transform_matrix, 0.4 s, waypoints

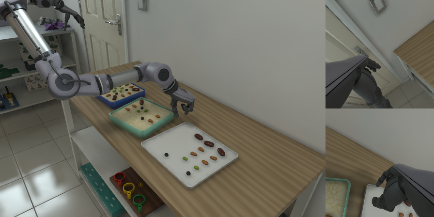R 522 -524 78, 0 -1 -100, 95 -32 0, 16, tips 15 25 124, 22 68 126, 5 43 74, -11 40 66, -27 38 60. L 454 445 251, 0 0 -100, -100 0 0, 96, tips 15 12 123, 26 -105 124, 5 -106 125, -16 -106 122, -40 -102 103. Base. Camera -65 -1162 613, 52 68 -51, 80 -60 1
right matrix: 0.319 0.948 0.001 0.522 0.948 -0.319 -0.005 -0.524 -0.005 0.003 -1.000 0.078; gripper: 0.016; thumb: 0.015 0.025 0.124; index: 0.022 0.068 0.126; middle: 0.005 0.043 0.074; ring: -0.011 0.040 0.066; little: -0.027 0.038 0.060
left matrix: -0.002 -1.000 0.000 0.454 -1.000 0.002 0.000 0.445 0.000 0.000 -1.000 0.251; gripper: 0.096; thumb: 0.015 0.012 0.123; index: 0.026 -0.105 0.124; middle: 0.005 -0.106 0.125; ring: -0.016 -0.106 0.122; little: -0.040 -0.102 0.103
base: 0.000 0.000 0.000

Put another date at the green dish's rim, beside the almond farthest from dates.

right matrix: 0.319 0.948 0.001 0.522 0.948 -0.319 -0.005 -0.525 -0.005 0.003 -1.000 0.079; little: -0.027 0.037 0.059
left matrix: -0.002 -1.000 0.000 0.454 -1.000 0.002 -0.001 0.443 0.001 0.000 -1.000 0.251
base: 0.000 -0.090 -0.003
